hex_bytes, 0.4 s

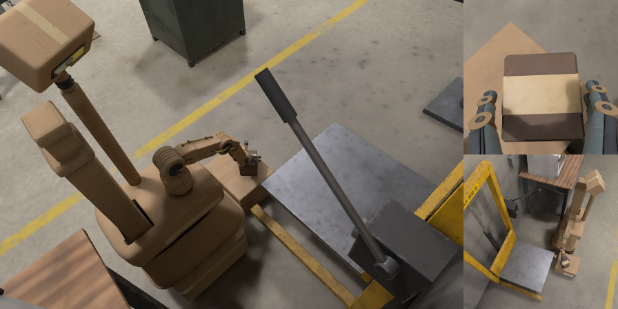R -82 1327 932, 4 82 57, 100 0 -8, 106, tips 0 -64 122, 10 62 123, -10 62 123. Camera 1619, -10 80 59, 99 12 0

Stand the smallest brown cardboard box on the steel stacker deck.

7EC80583E80080080014E80086180280079D80380079C803
